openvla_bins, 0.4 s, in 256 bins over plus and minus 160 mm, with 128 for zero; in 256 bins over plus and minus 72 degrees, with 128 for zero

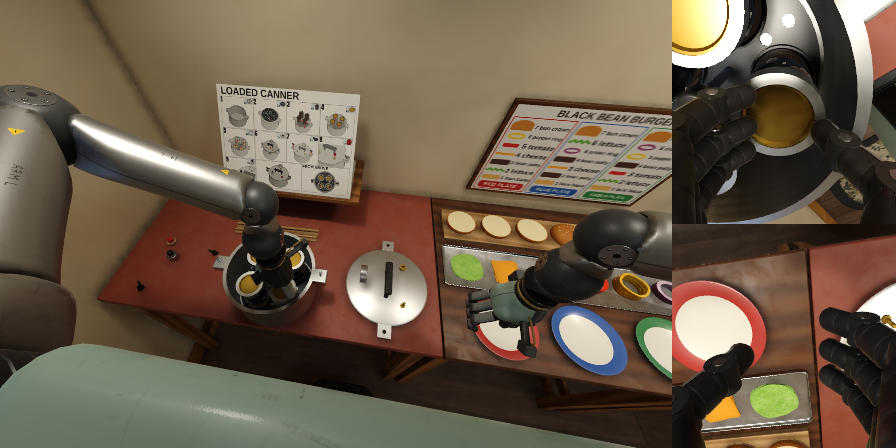R 340 211 571, 0 59 81, -98 -18 13, 45, tips 0 -30 145, 23 32 147, 0 32 147, -23 33 147. L -140 164 675, -2 59 81, 65 62 -44, 37, tips 0 28 146, 23 -27 147, 0 -27 146, -23 -28 148. Base. Camera 1592, 0 -60 -80

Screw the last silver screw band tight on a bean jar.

128 128 128 128 128 128 92 128 128 128 128 128 128 128 128 128 128 128 128 128 131 133 128 102 94 75 128 128 128 128 129 127 128 128 128 128 128 128 128 128 128
